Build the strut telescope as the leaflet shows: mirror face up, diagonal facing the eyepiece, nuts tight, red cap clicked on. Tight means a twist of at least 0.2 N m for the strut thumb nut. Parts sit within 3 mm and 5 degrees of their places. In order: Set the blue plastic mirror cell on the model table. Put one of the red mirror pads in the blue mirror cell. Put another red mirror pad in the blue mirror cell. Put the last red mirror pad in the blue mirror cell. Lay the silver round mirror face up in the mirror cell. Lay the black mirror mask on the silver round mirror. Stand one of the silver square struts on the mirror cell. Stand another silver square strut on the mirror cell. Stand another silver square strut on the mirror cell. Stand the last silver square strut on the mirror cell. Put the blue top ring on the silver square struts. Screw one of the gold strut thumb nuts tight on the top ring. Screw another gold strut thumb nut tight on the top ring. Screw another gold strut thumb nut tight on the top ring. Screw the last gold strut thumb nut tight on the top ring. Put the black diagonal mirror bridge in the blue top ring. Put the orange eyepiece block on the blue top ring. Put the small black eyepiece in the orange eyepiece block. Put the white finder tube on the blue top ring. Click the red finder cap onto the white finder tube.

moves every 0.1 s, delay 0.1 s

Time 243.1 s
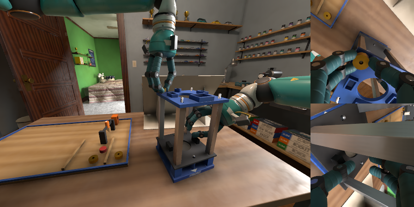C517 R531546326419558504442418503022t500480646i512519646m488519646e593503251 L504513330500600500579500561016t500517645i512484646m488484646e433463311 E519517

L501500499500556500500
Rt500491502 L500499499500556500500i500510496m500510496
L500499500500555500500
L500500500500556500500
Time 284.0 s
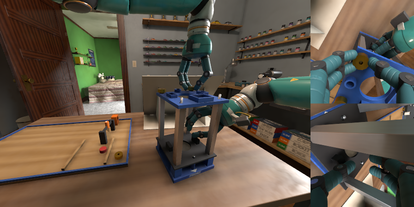C517 R533547328419558503442418502021t500480645i512519646m488519646e595503254 L531513340500600500555500416016t500517644i512484646m488484646e464462308 E519517

L499500500499560500500t500486494
Rt500492502 L499500500499559500500
L499500500500560500500t500493497i500505498m500506498
L499500501500560500500t500499500i500501500m500501500
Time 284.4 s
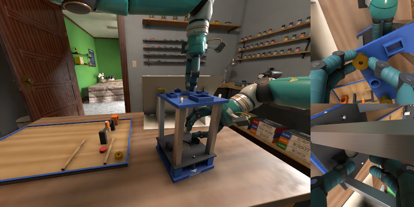C517 R533547328418558503442418502022t500480645i512519646m488519646e595503254 L531513339500600499469499405016t500517644i512484646m488483646e464462308 E519517

L500500501500546500500t500501500i500499500m500499500
L500500500500523500500t500503500i500498500m500497500
Lt500503500i500497500m500497500
hold
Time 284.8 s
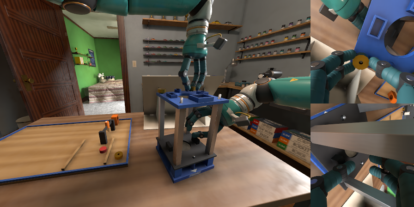C517 R533547328418558503442418502022t500480645i512519646m488519646e595503254 L531513340500600499418500442020t500519645i512482646m488482647e464462308 E519517

Rt500492503 Lt500501500i500498500m500498500
hold
hold
L501498501500475500500t500501500i500499500
Rt500492502 L501496500500450500500t500502500i500499500
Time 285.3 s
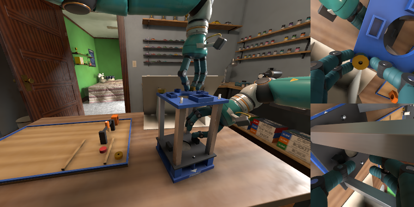C517 R533547328418558503442418502021t500481645i512519646m488519646e595503254 L531513340500600499421500439025t500521645i512479646m488479647e464462308 E519517

L502497500500441500500i500499500
L501499500500441500500t500502501m500499500
L501500500500441500500i500499500
L501500501500441500500
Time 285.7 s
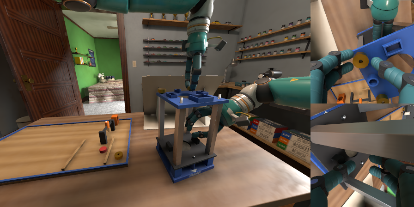C517 R533547328418558503442418502021t500481645i512519646m488519646e595503254 L531512339500600500496500400028t500523645i512478646m488478647e464461308 E519517

L502501501500440500500
L501501501500440500500
L501500501500441500500
L501500502500441500500
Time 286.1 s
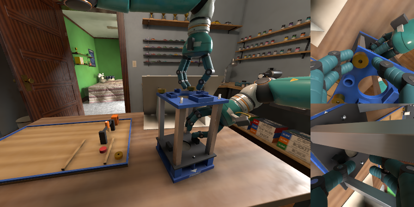C517 R533547328419558503442418502021t500481645i512519646m488519646e595503254 L532512340500600500575500434029t500524646i512478646m488478647e465461307 E519517

L501500502500441500500
L500500501500440500500
L500500501500440500500
L500500502500440500500e500503501
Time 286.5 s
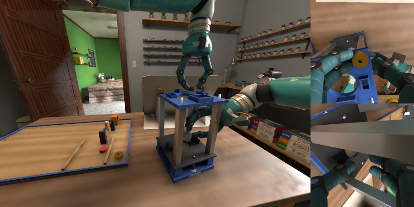C517 R533547328419558503442418502021t500481645i512519646m488519646e595503254 L532512340500600500599500517029t500524646i512478646m488478647e466461307 E519517

L499500502500440500500
L499501501500440500500
L499499501500440500500
L499500501500441500500
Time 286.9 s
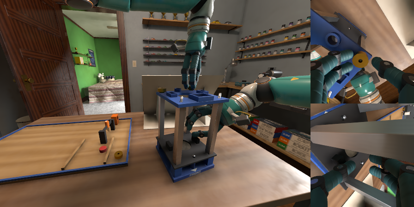C517 R531546326419558504442419503021t500481645i512519646m488519646e593503251 L530511339500600500550500587029t500524646i512478646m488478647e464460307 E519517

L499501501500440500500
L499500500500440500500
L499500500500441500500
L499501500500441500500
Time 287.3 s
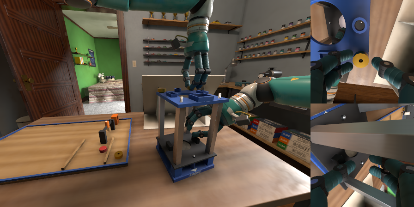C517 R531546327419558504442418503021t500480645i512519646m488519646e593503251 L530511339500600500464500593029t500524646i512478646m488478647e463460307 E519517

L499504499500441500500
L499505499500440500500
L500504499499440500500
L500501500499445500500t500495500i500504500m500505500
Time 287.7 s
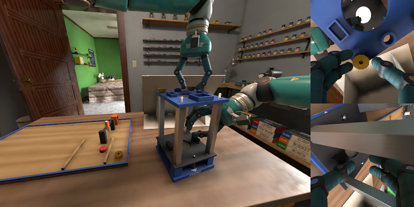C517 R531546327419558504442418503021t500481645i512519646m488519646e593503251 L529512338500600500405500531029t500524646i512478646m488478647e462460307 E519517

Rt500492501 L500500500500465500500t500494500
Lt500494500i500505500m500505500
Lt500498500i500501500m500501500
Rt500492502 L500501500500500500500t500491497i500507498m500507498
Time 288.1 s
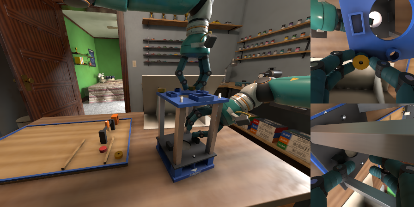C517 R531546327419558504442418503022t500480645i512519646m488519646e593503251 L529512338500600499401500489020t500519646i512481647m488482647e462460307 E519517

Lt500484492i500512495m500513495
L500501501500504500500t500483492i500513495m500513495
L501500501500525500500t500486494i500512496
L501500501500547500500
Rt500492503 L501500501500557500500t500486494
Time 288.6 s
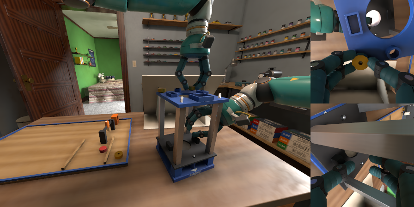C517 R531546327419558504442418503022t500480645i512519646m488519646e593503251 L529513338500600499400500504016t500516645i512483646m488484646e462460307 E519517

L501500501500560500500
L501500501500560500500
L501500501500560500500
L501500501500560500500
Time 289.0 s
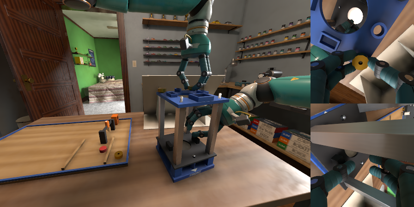C517 R531546327419558504442418503022t500480645i512519646m488519646e593503251 L530513339500600499439501579016t500516645i512483646m488484646e463460307 E519517

L501500501500560500500
L502500500500559500500
Rt500493502 L502500500500560500500
L501500500500560500500
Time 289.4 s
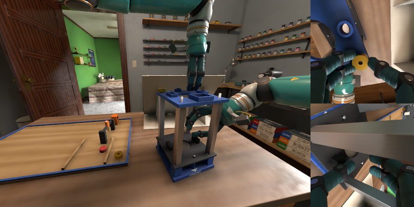C517 R531546327419558504442418503022t500480645i512519646m488519646e593503251 L530513339500600499523501597016t500516645i512483646m488484646e463461307 E519517

L501500500501560500500
L501500499501560500500
L500500499500560500500
L500500499500559500500
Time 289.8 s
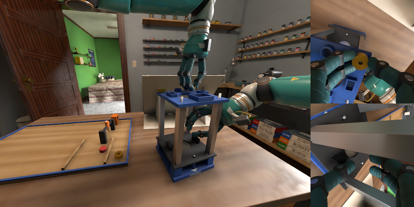C517 R531546327419558504442419503021t500480645i512519646m488519646e593503251 L531513338500600500591500542016t500516645i512483646m488484646e464461307 E519517

L500500499500559500500
L500500499500559500500
L500500500500560500500t500487495m500511496
L499500500500560500500
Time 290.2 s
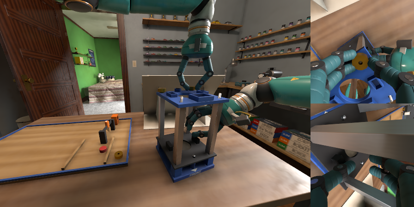C517 R531546327419558504442418503021t500481645i512519646m488519646e593503251 L531513338500600500590500457016t500516645i512483646m488484646e463461307 E519517

L499500500500560500500
L499500500500560500500
Rt500492502 L499500500500559500500i500510497
L499500500500559500500t500487495m500510497
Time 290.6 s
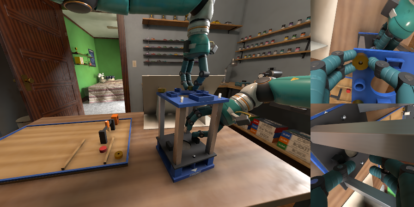C517 R531546327419558504442418503021t500481645i512519646m488519646e593503251 L530513338500600500522500403016t500516645i512483646m488484646e462462307 E519517

L499500500500560500500t500490497i500507498m500508498
L499500501500560500500t500497499i500503499m500503499
L500500501500555501500t500501500i500499500m500499500
L500500501500535501500t500502500i500498500m500498500
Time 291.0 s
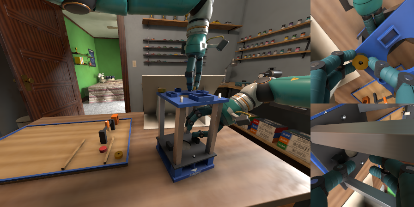C517 R531546327419558504442419503021t500480645i512519646m488519646e593503251 L530513338501600500431500428018t500517645i512482646m488483646e462462307 E519517

L500500500499513500500t500503500i500497500m500497500
Li500497500m500497500
L500501501500500500500
Li500500499
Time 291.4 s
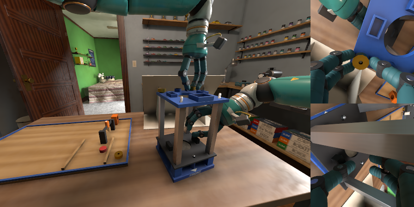C517 R531546327419558504442418503021t500481645i512519646m488519646e593503251 L530513338500600499417500444023t500520645i512480646m488480647e462462307 E519517

Lt500502500i500500499m500499500
Rt500492501 L501499500500496500500i500499500
L501498499500475500500i500499501
L502496499500453500500t500501500m500499500
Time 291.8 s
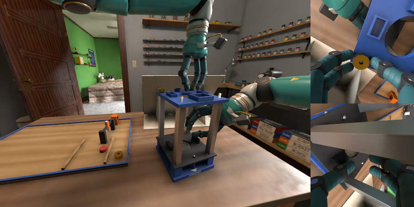C517 R531546327419558504442418503021t500481645i512519646m488519646e593503251 L530512338500600499421500438026t500522646i512479646m488479647e462462307 E519517

Rt500492502 L502497499500443500500t500501500
L502499500500441500500
L501500501500440500500
L501500501500441500500
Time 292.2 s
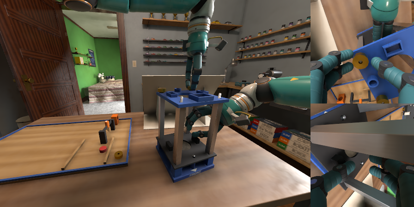C517 R531546327419558504442418503022t500480645i512519646m488519646e593503251 L530512338500600500494500400028t500523646i512478647m488478647e463461307 E519517

L501500501500440500500
Rt500493503 L501501501500440500500
L501500502500440500500
L501500502500441500500
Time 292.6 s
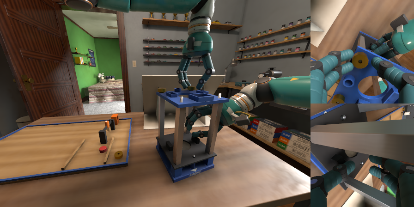C517 R531546327419558504442418503022t500480645i512519646m488519646e593503251 L531512338500600500574500433028t500523646i512478647m488478647e463461307 E519517

L500500501500441500500
L499501501500440500500
Rt500492502 L499500502500440500500
L499500502500441500500
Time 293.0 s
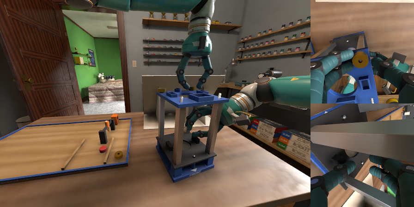C517 R531546327419558504442418503021t500481645i512519646m488519646e593503251 L531512338500600499599500515028t500523646i512478647m488478647e464460307 E519517

L499500501500440500500
L499501501500441500500
L499500501500440500500e500503500
L499500501500440500500
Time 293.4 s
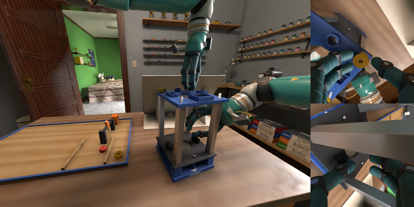C517 R531546327419558504442418503021t500481645i512519646m488519646e593503251 L530512339500600500551500586028t500523646i512478647m488478647e463460307 E519517

L499501500500440500500
L499501500500440500500
L499503499499441500500
L499504499499441500500
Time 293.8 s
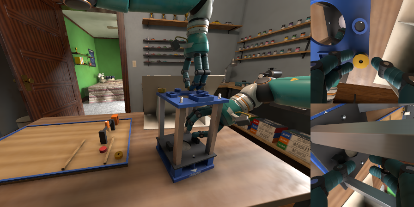C517 R531546327419558504442418503021t500480645i512519646m488519646e593503251 L530512339500600500464500593028t500523646i512478647m488478647e463461307 E519517

L500504499500441500500
L500501499500444500500t500496500i500504500m500504500
L500500500500465500500t500495500i500505500m500505500
Rt500492501 Lt500495500i500505500m500505500
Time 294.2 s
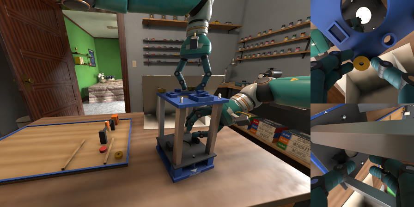C517 R531546327419558504442418503021t500481645i512519646m488519646e593503251 L530513338500600499407501537025t500521646i512480647m488480647e462461307 E519517

L500500501500498500500t500495500i500505500m500502500
Lt500500499i500505500m500500499
Rt500492502 Li500505500
Lt500488496i500508497m500511497
Lt500477490i500514493m500518494
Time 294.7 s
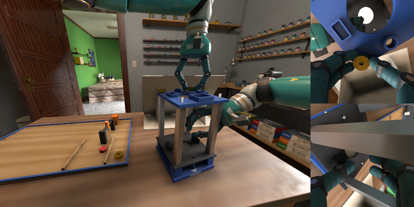C517 R531546327419558504442418503022t500480645i512519646m488519646e593503251 L530513338500600499406500533020t500520645i512485647m488481646e462460307 E519517

L500501500t500482493i500510495m500513496
Lt500482492i500512495m500514495
Lt500479491i500515494m500517494
Lt500477489i500516493m500519493
hold
